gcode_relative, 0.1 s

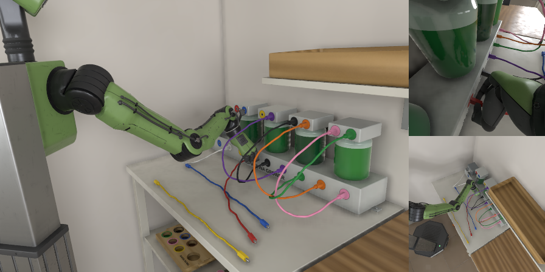R 574 -531 43, 50 -6 -86, -64 -69 -33, 1, tips 15 35 107, 18 58 110, 7 45 63, -10 43 55. Base. Camera -635 -637 508, 93 23 -28, 22 -97 -6

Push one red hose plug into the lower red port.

G91 G1 X0.0 Y0.0 Z0.0 A0.0 B0.0 C0.0 S3.4
M100 (thumb) 0.0 -1.1 0.2
M100 (index) -0.1 1.1 0.3
